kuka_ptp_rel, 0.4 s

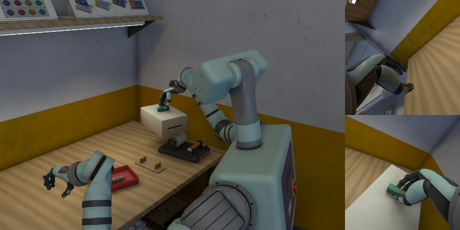R joints 47 58 25 85 85 -121 72, 568 -527 1022, 19 29 -94, 83 -56 0, 10, tips 12 29 104, 21 51 104, 3 52 104. L joints 50 26 -13 124 46 -118 73, 578 159 976, 42 0 -91, -91 -1 -42, 34, tips 13 -16 104, 18 -62 105, 4 -63 105. Torso joints 175. Base. Camera -41 738 1502, 38 -86 -35, -91 -41 1

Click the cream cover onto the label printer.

R: PTP_REL {A1 -10.86, A2 3.25, A3 11.35, A4 2.72, A5 21.76, A6 -7.61, A7 -9.94}
R: GRIP(0.0)
L: PTP_REL {A1 -0.07, A2 0.06, A3 -0.03, A4 -0.09, A5 -0.07, A6 0.21, A7 -0.07}
